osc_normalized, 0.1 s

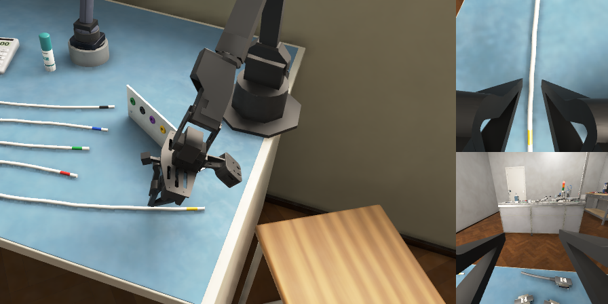R 346 -472 1017, 100 4 -7, 4 -100 3, 66. L 436 339 776, 14 -36 -92, -96 -27 -3, 23. Camera 943 528 1407, -73 -10 -68, -23 97 10

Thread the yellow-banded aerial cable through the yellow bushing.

[0.000, 0.000, 0.000, 0.000, 0.000, 0.000, -1.00, -0.003, 0.004, -0.023, -0.001, -0.001, -0.007, 0.30]
